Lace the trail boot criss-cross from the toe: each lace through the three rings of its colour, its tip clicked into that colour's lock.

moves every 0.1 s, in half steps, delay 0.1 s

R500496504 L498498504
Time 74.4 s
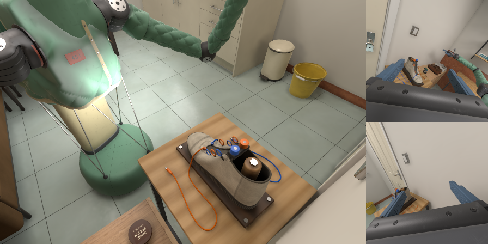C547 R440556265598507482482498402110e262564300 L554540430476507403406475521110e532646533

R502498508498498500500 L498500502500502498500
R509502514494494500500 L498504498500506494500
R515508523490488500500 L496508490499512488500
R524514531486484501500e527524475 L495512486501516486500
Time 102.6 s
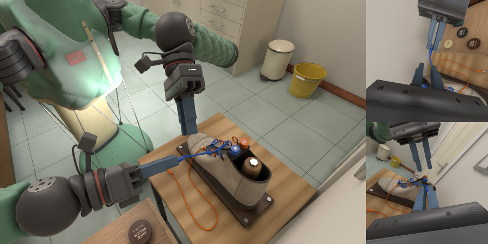C547 R497582307588514546539425447007e325575267 L504577318510561421460575553018e545609460

R448426465 L444438455487526519500e473512443
R454432468 L446442455487526517500
R463440476 L452450458487526517500
R467450482 L458458462487524515500
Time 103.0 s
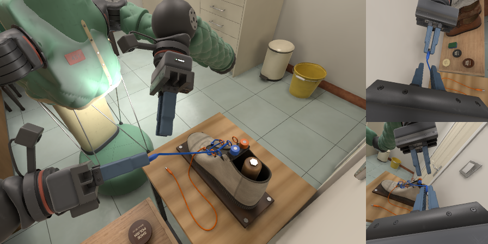C547 R487568299588514546540425447007e314572270 L493565308488553416461575553018e540610449

R477462487 L466470470489516513500
R484472491 L475480473492510508500
R490482496 L485490483
L492496490
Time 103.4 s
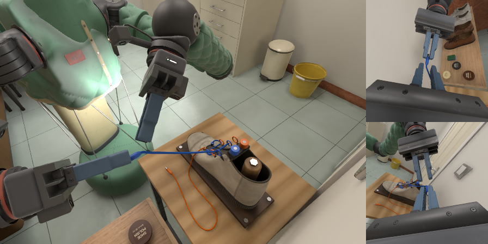C547 R482562296588514546540425447007e309571272 L487561301475547415461575553018e536611442

L496498498
hold
hold
hold
L498500496
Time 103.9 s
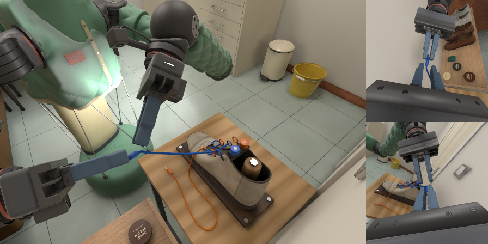C547 R482561296588514546540425447007e309571272 L486561300475547415461575553018e535611440

L498504490
L495506484500500498500
L495508482
L495506486
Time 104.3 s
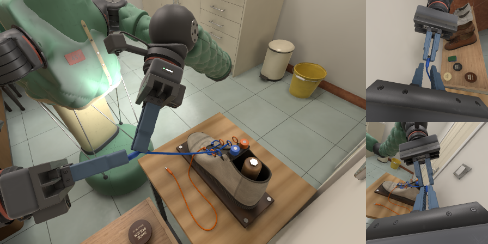C547 R482561296588514546540425447007e309571272 L486562297475547415461576553018e535611439

L496502492
hold
hold
L500498504500500500482
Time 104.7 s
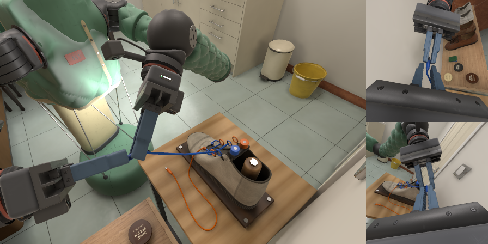C547 R482561296588514546540425447007e309571272 L485563295475547415461576553018e534611437

hold
hold
hold
R498496504500500500511
hold
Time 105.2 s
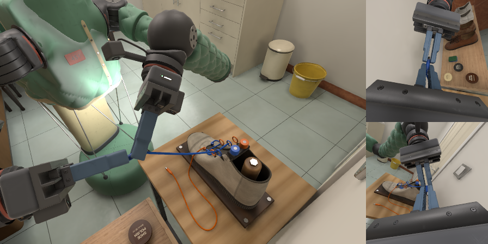C547 R482561296588514546539425447007e309571272 L485563295475547415461575553007e534612437

hold
hold
hold
L504496506
L511496511
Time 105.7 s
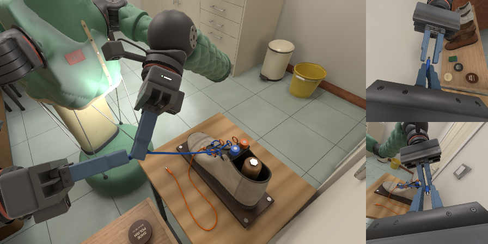C547 R482561296588514546539425447018e309571272 L485563295475547415461575553006e534611437

L521498519502502496500
L529500525504504490500
L537500528505508480500e515484519
L542502530507510472500
